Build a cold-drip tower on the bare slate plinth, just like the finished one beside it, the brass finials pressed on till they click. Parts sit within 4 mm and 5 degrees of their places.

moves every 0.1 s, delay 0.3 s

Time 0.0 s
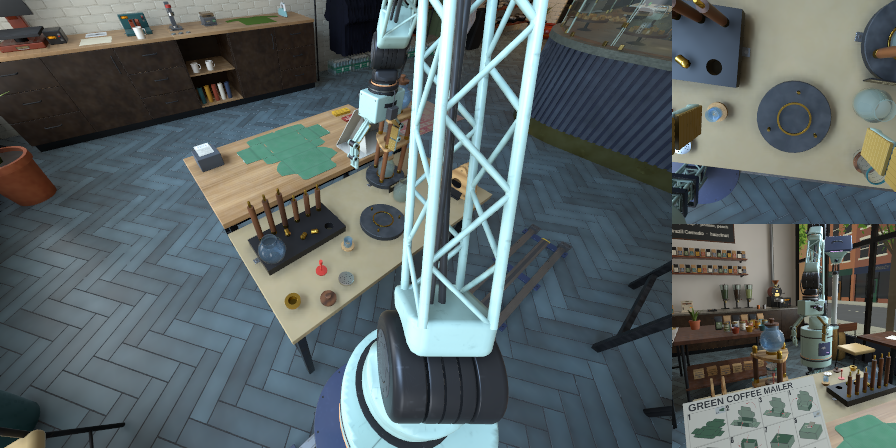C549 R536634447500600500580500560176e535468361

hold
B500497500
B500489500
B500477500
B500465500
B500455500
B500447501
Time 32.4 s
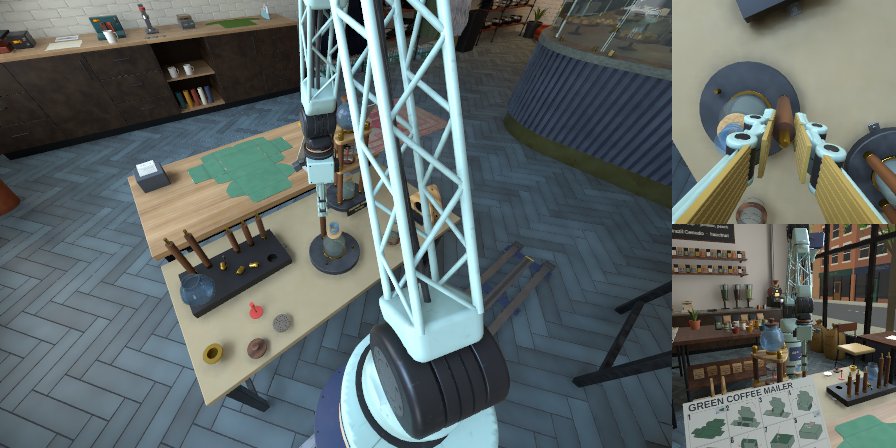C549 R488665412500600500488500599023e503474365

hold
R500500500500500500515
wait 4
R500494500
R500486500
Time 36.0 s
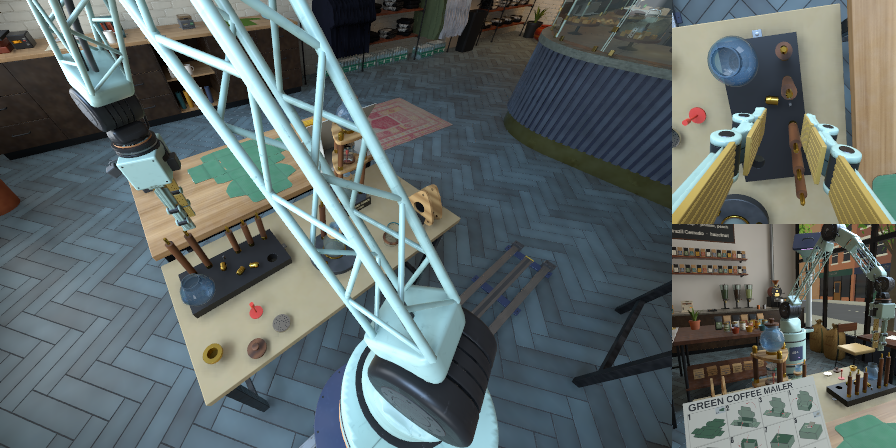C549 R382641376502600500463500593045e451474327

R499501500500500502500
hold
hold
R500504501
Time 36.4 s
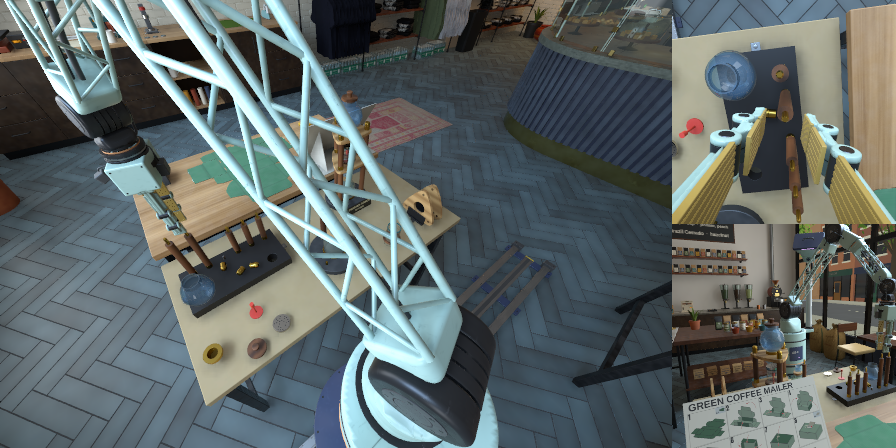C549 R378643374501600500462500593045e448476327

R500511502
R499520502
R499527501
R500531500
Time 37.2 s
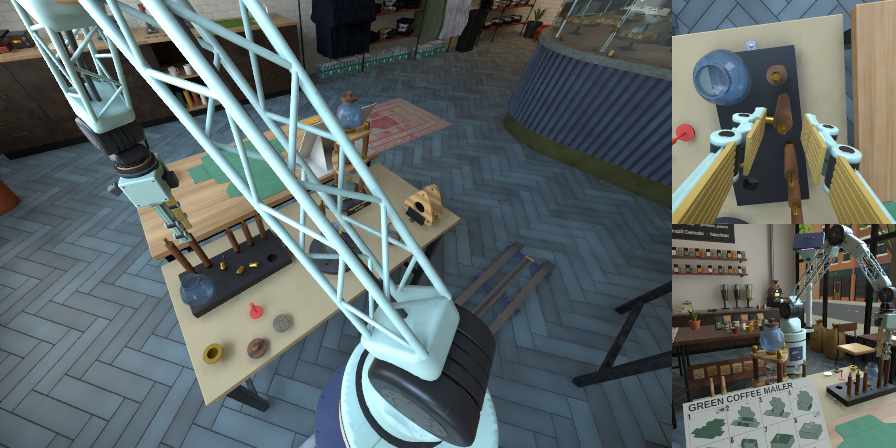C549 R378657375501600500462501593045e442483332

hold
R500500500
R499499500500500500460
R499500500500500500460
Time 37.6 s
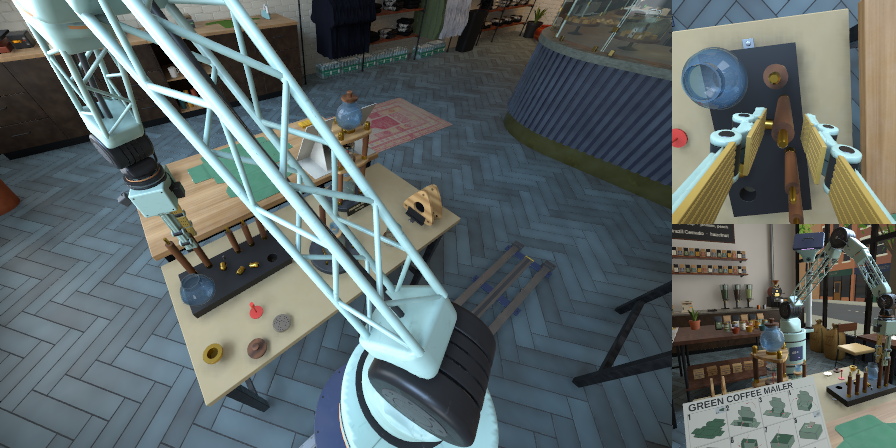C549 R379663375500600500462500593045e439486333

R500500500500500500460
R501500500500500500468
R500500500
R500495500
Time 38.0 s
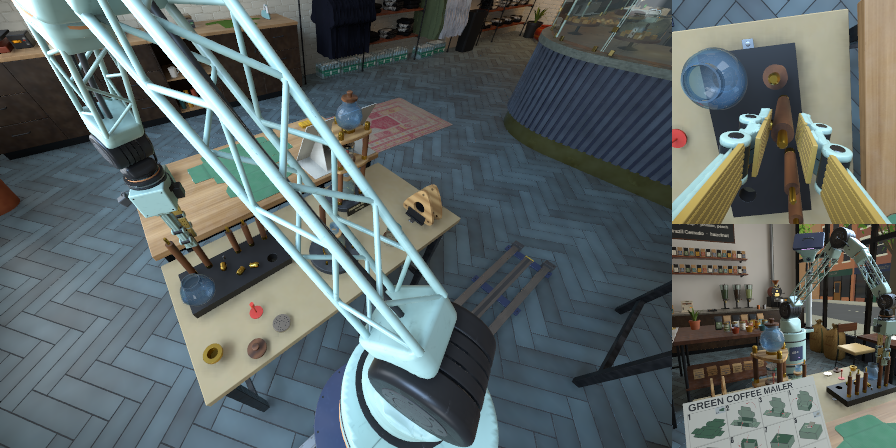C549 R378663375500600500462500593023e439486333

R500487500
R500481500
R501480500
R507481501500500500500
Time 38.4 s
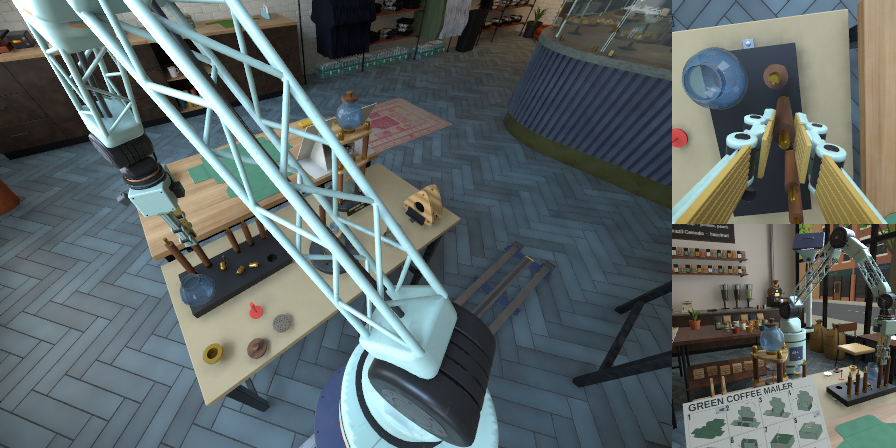C549 R378660375500600500462500593023e441485333

R517482503
R530483505
R541482507
R548480508
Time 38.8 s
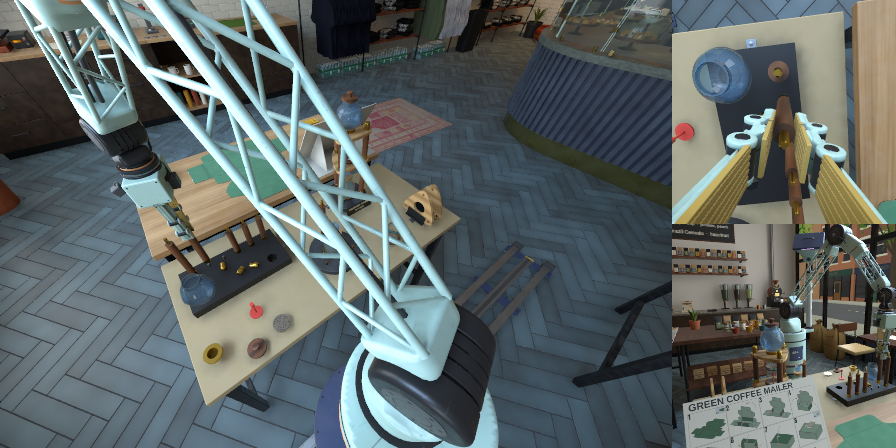C549 R382652376500600500462499593023e446479330

R550480509
R551482509
R552483509
R552483509
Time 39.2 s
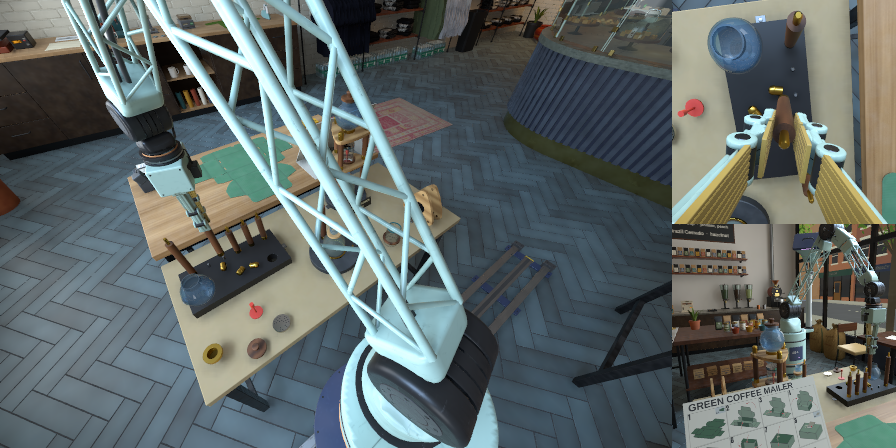C549 R400645379498600500462499593023e461470330

R552483509
R552483509
R551483509
R551483509
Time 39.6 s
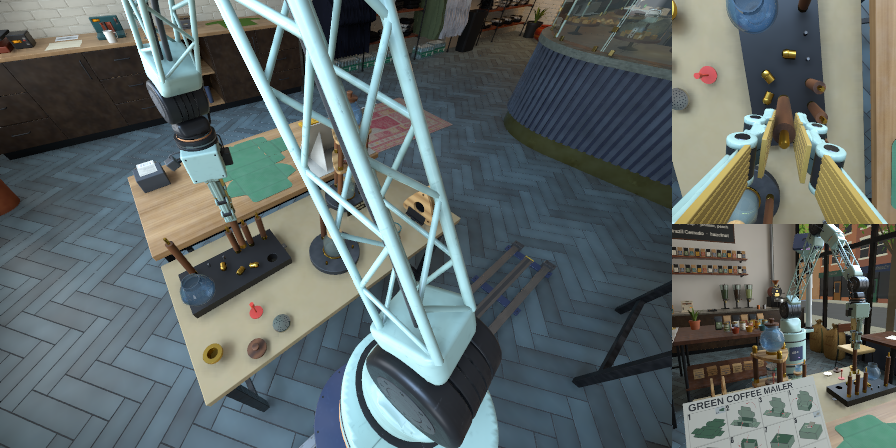C549 R422637382498600500462499593023e476462329

R552483509
R552483509
R552483509
R552483509
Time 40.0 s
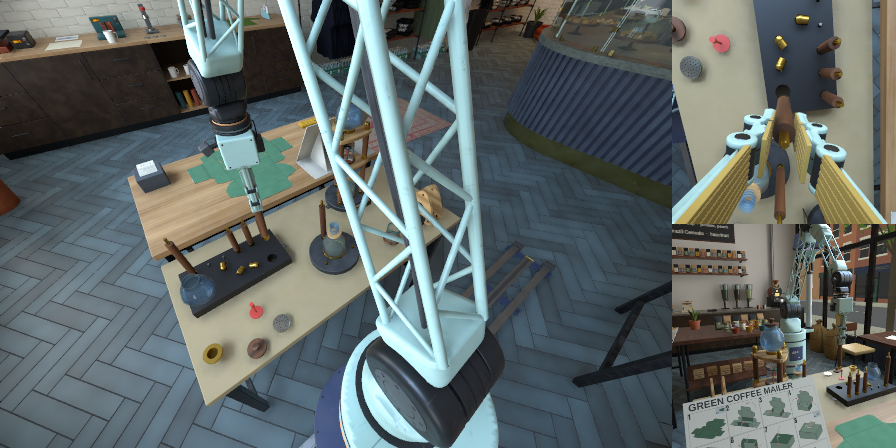C549 R444630386498600500462499593023e492455326

R552483509
R551483509
R552484510
R553485510
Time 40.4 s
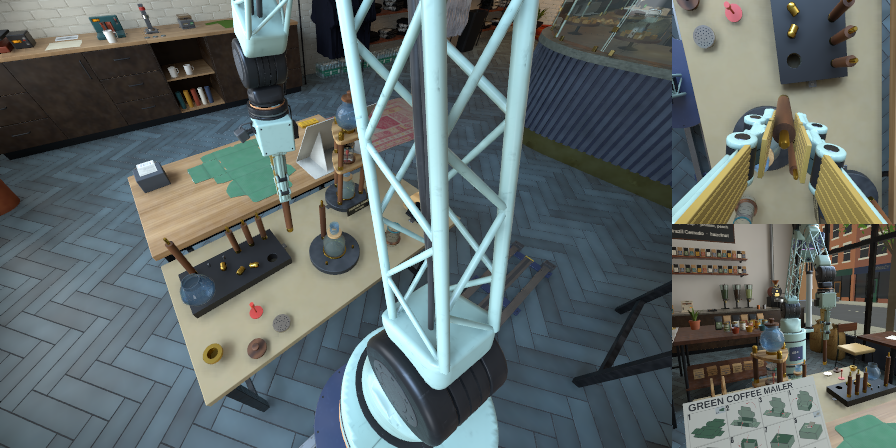C549 R466623390498600500462499593023e506450321

R553486510
R553491509
R554497510
R551509510
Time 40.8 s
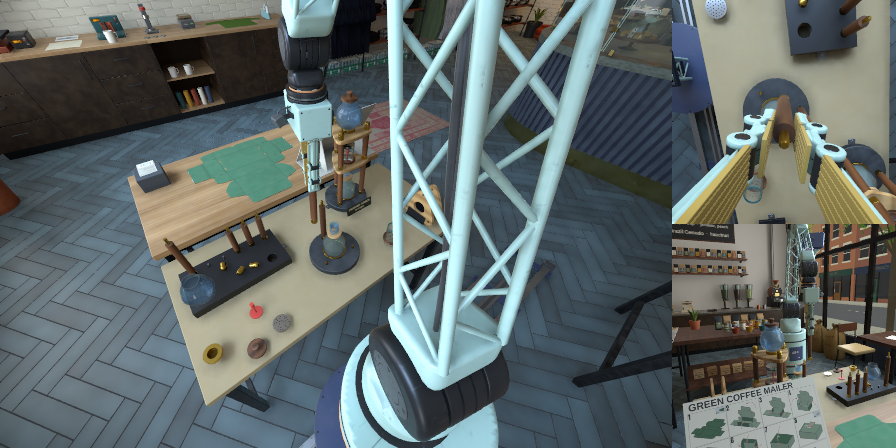C549 R488617394497600500462499593023e517447317

R547523509
R538537507
R527545505
R516551503
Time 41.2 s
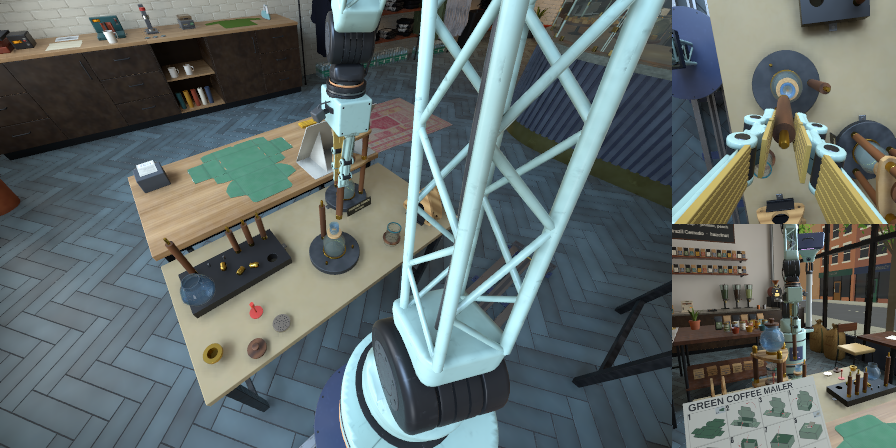C549 R509620397497600499462500593023e525447321

R508554502
R504552501
R501548500
R500538500
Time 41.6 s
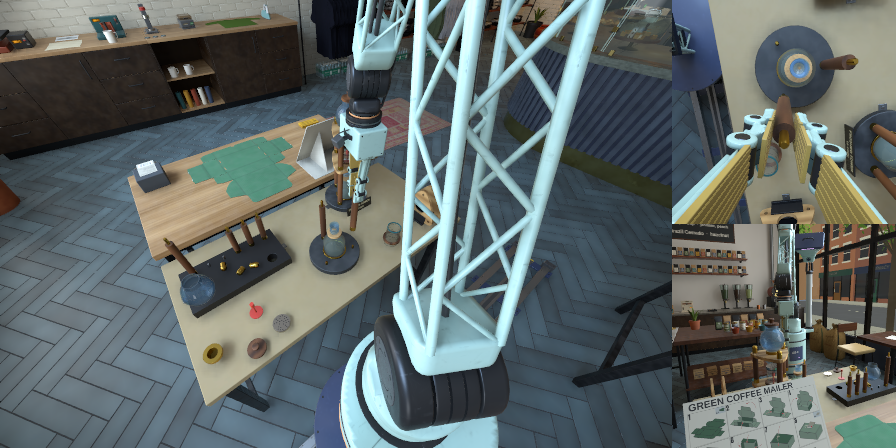C549 R517641399499600499463500593023e526455339

R499528500
R500515500
R500506500
hold
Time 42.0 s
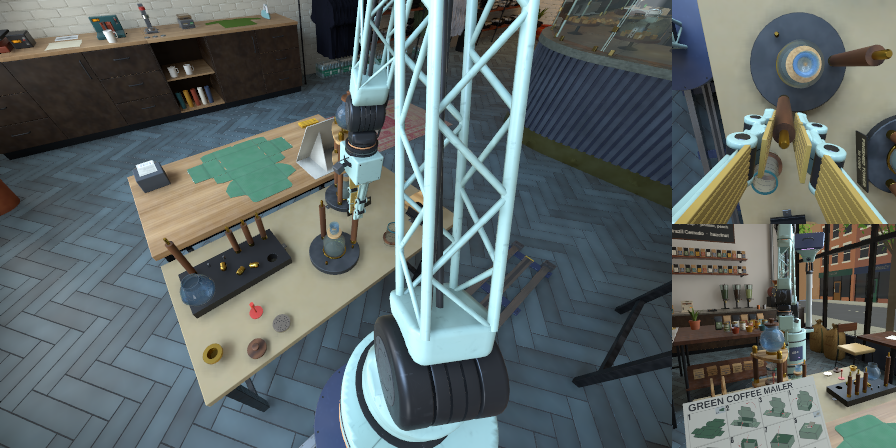C549 R518657399500600500462500593023e523463354

hold
hold
R500501500
R499502500
R499503500
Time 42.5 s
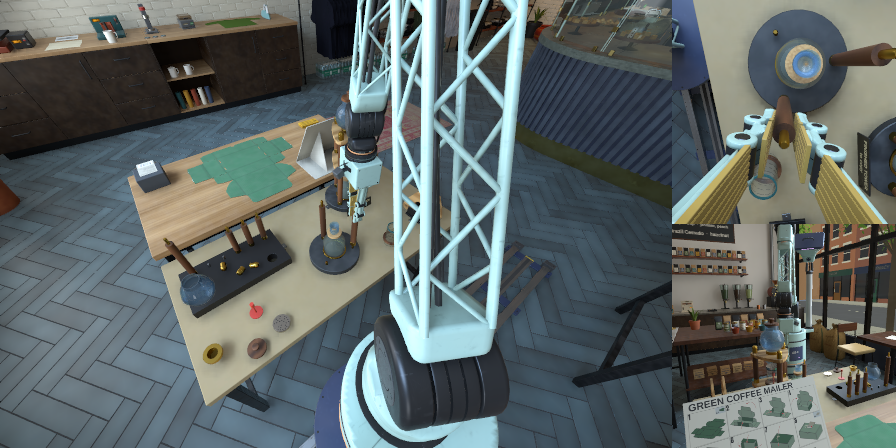C549 R518659399500600500462500593023e523464356

R499503500
R500504500
R500505500
R500505500
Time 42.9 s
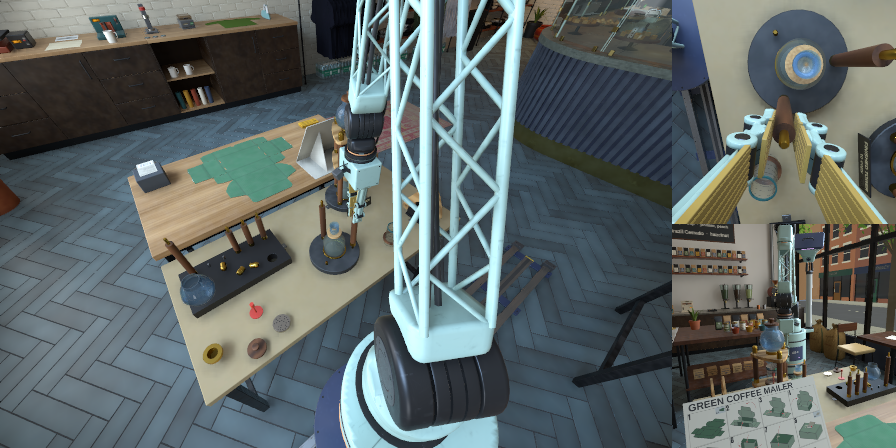C549 R517660399500600500462500593023e523465357

R500505500
R500505500
R500505500
R500504500
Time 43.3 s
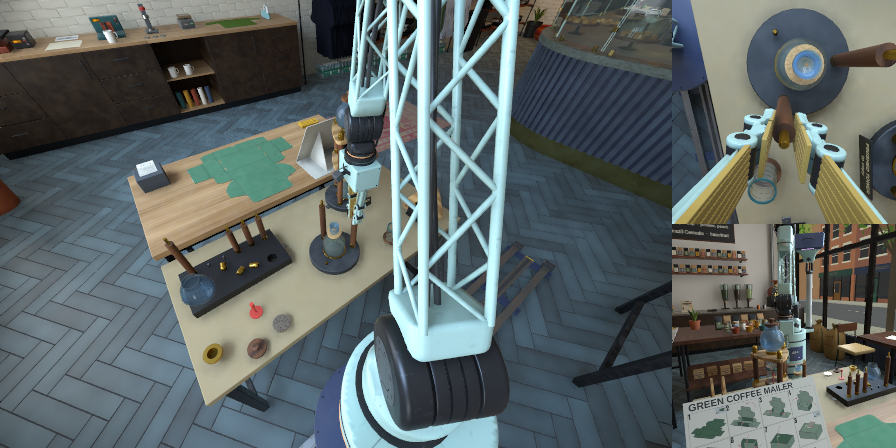C549 R517662399500600500462500593023e523467359

R500504500
R500505500
R500505500
R500503500
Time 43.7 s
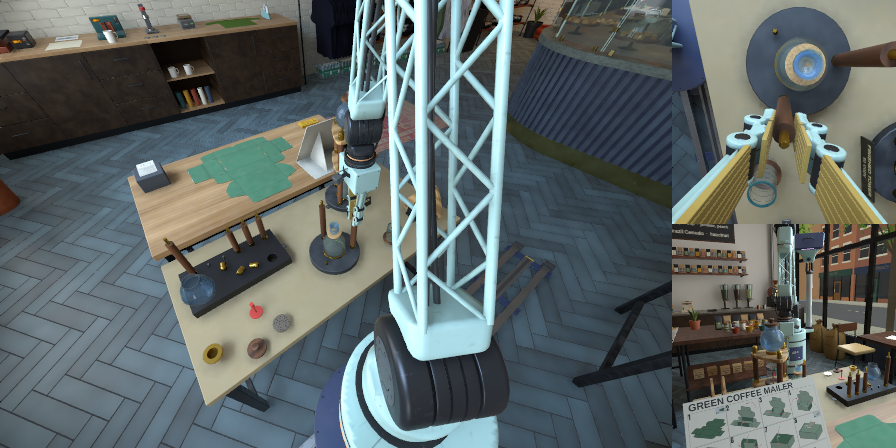C549 R517664399500600500462500593023e522468361

R500500500
hold
hold
hold
hold
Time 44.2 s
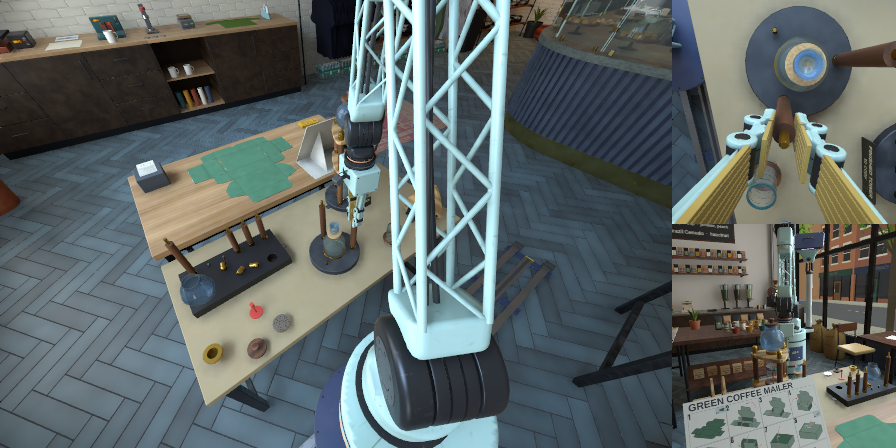C549 R517665399500600500462500593023e522469362

hold
R500500500500500500515
hold
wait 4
R500498500
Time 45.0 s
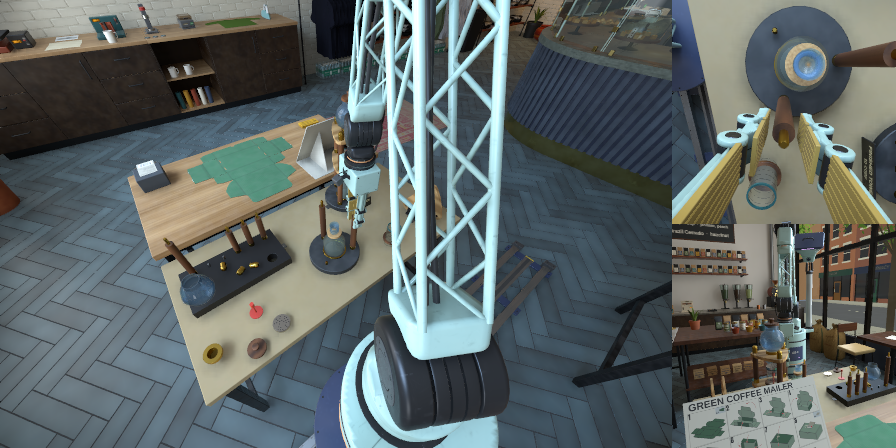C549 R517665399500600500462500593038e522469362

R500491500
R500482500
R500473500
R500468500
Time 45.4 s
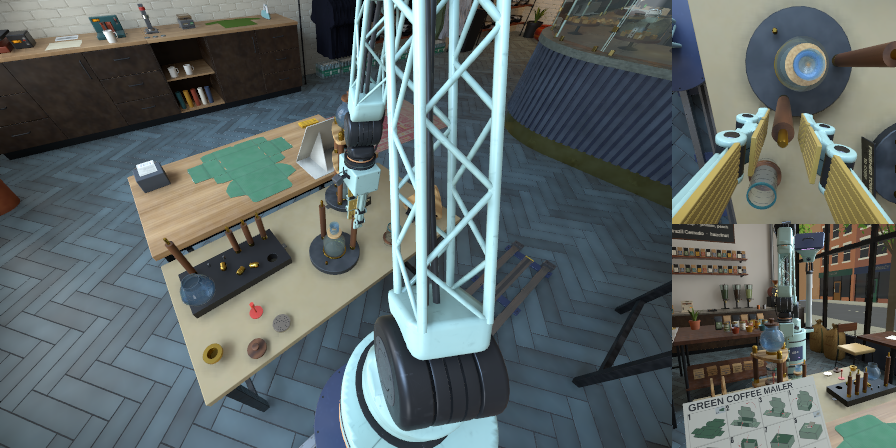C549 R518664399500600500462500593038e522468361

R499468500
R496471499
R483476497500499500500
R469481494
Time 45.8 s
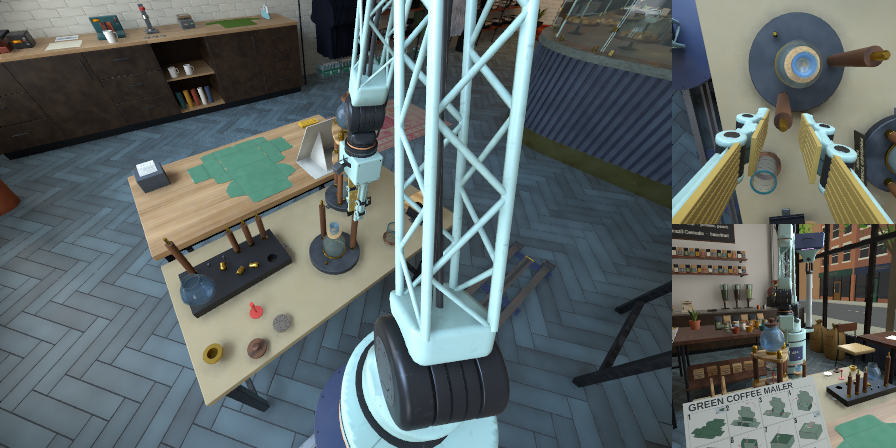C549 R517651399500600501462499593038e524460349

R456487490499498500500
R449491489499498500503
R445495488499497501500
R443497488
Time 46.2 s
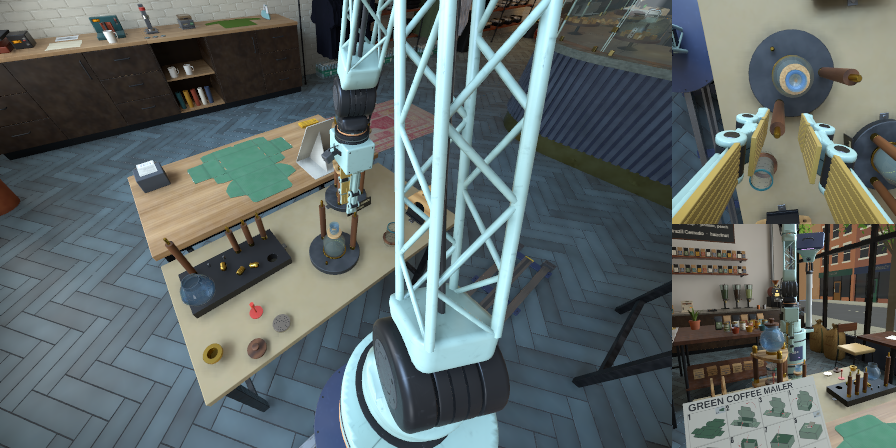C549 R506643396501600501461499592038e518455339

R444498487499497502500
R443499487499497502500
R443500487499497502500
R444501488499497503503
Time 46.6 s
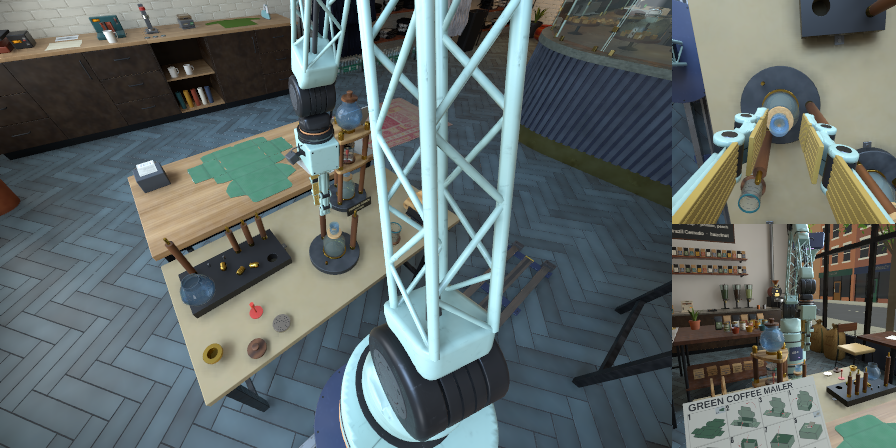C549 R483641391502600501458500591041e506455334

R444500487499496503500
R444500487499496503500
R442500487499496503500
R443500487499497503500
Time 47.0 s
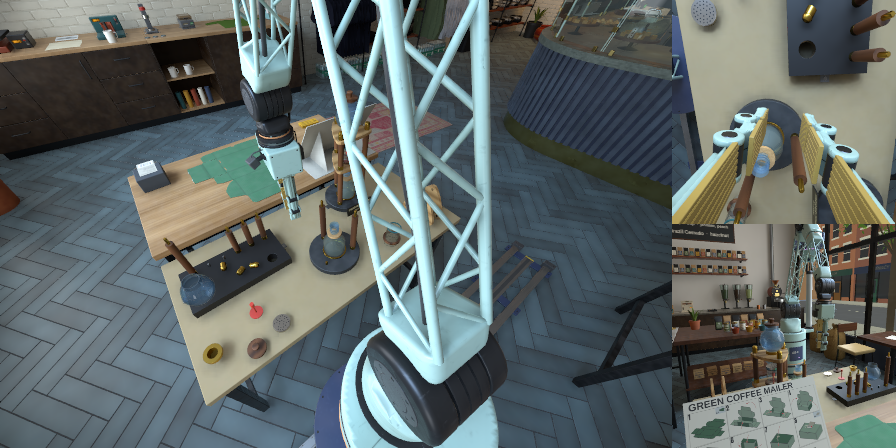C549 R460640386502600501454500589043e493457331

R444500488499497503500
R444500488499496502500
R444500487499496502500
R443501487499497502500
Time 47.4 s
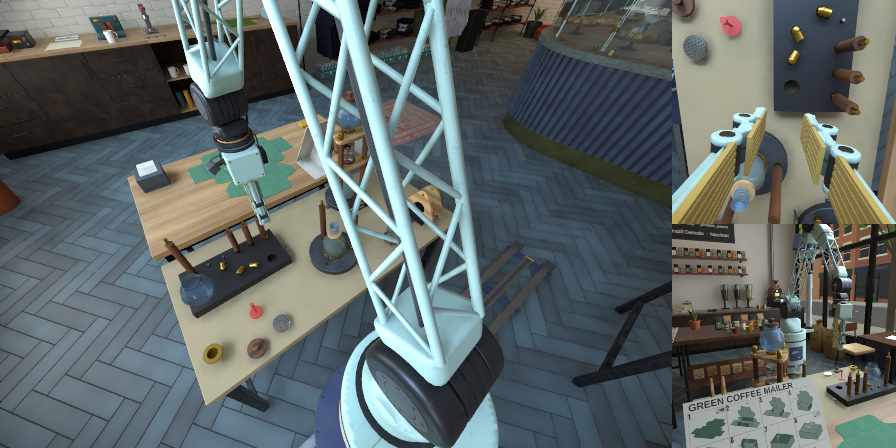C549 R436640381502600501450500586044e481460328

R443500488499497503500
R443501488499497503500
R444500488499497502500
R444500487499497502500
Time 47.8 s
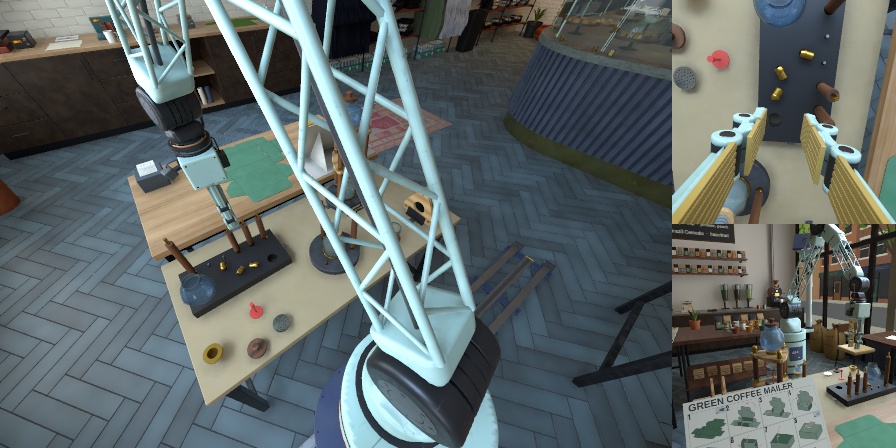C549 R412640376502600501445500584044e468464326

R443502488499497502500
R444503488500497503500
R447504489500498503500
R453505489
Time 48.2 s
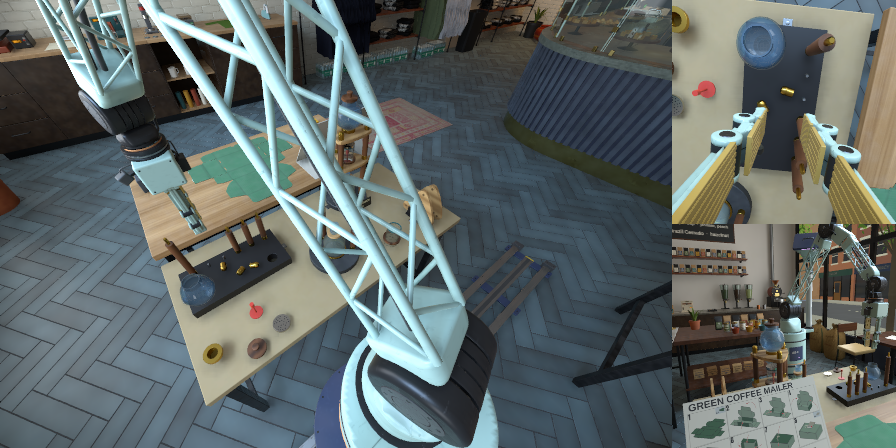C549 R389639371502600500442501581044e455470324

R465507492499499502500
R478509495
R490505499500499502500
hold
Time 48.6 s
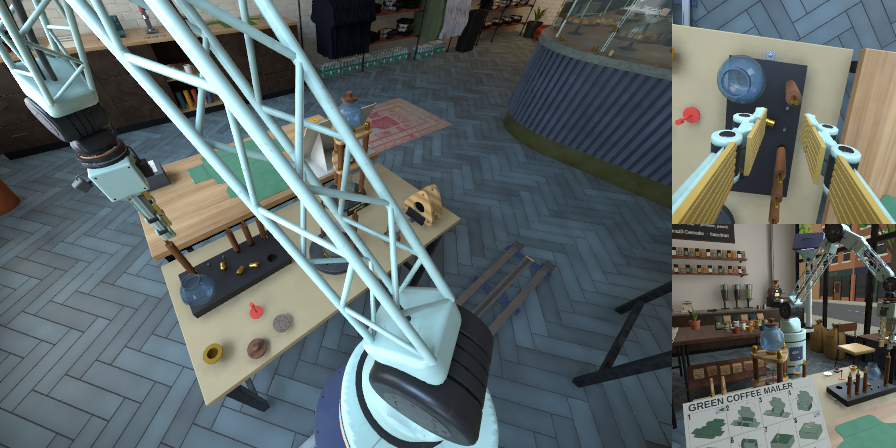C549 R370641366502600500440501580044e444477322

hold
hold
R500508501
R499515501
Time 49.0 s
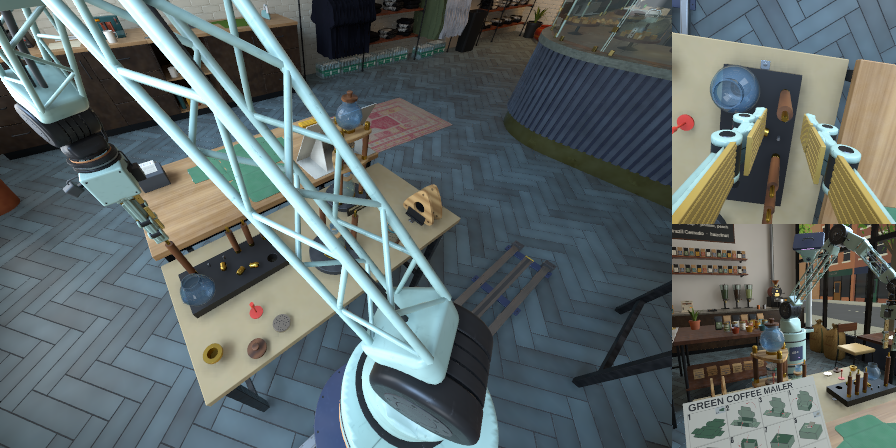C549 R367642366501600500439500580044e442478322

R499525501
R500529500
R500532500
R500531500
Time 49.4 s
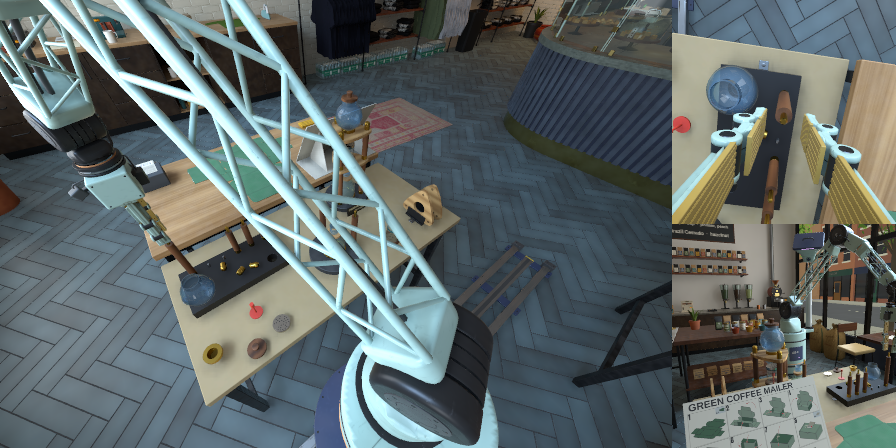C549 R367648366501600500440500580044e439481324

R500524500
R500516500
R500507500
hold
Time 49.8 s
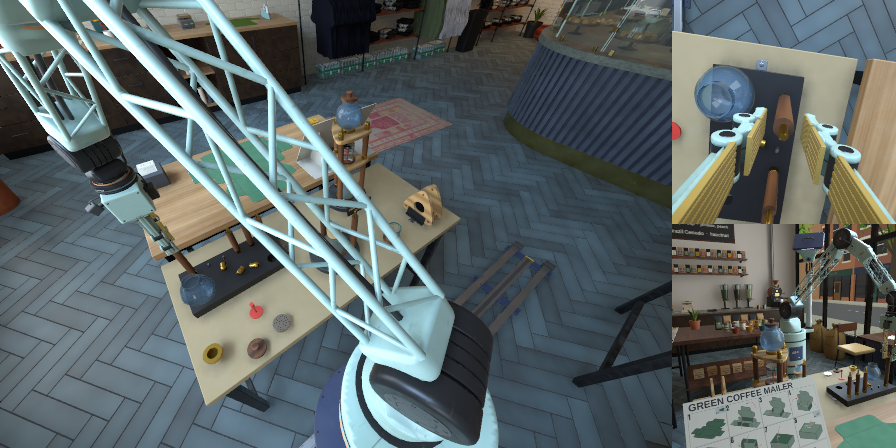C549 R367661366501600500440501580044e434488327

hold
R500500500500500501460
R500501500500500500460
R500500500500500500460
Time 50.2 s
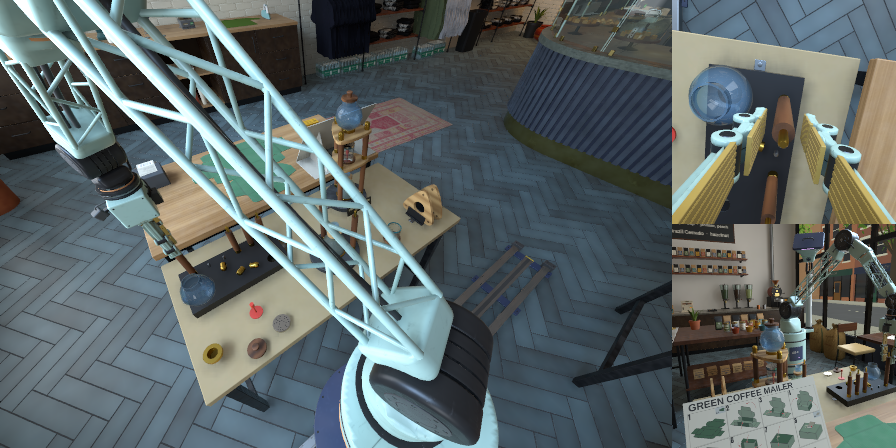C549 R367663366500600500440500580044e433488328

R500500500500500500460
hold
hold
R500498500
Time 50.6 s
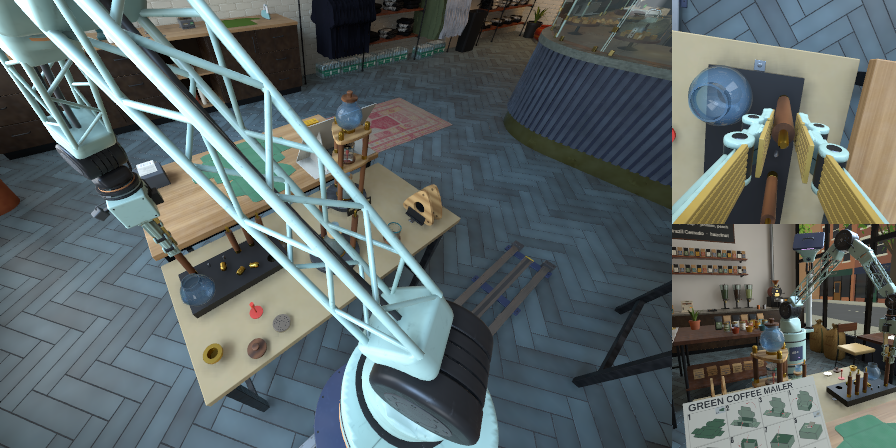C549 R367663366500600500440500580023e433488328

R500492500
R500484500
R500480500
R503480500
R513486501
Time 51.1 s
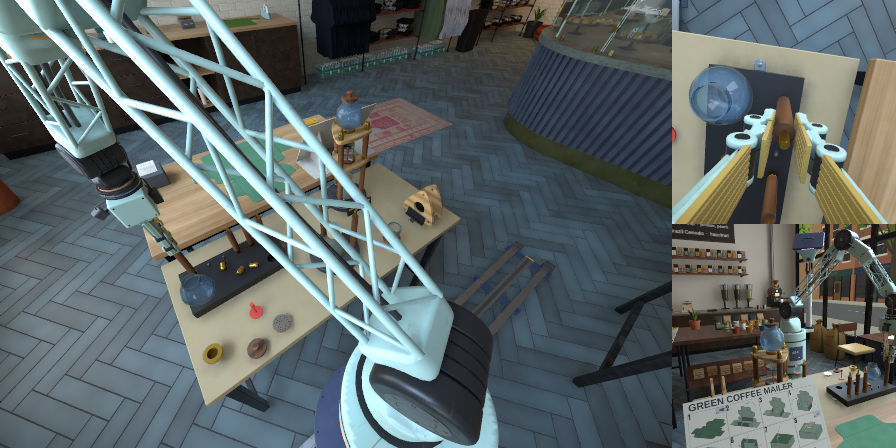C549 R367661366500600500440500580023e435487327

R525490503
R539493505
R549494505
R554496505
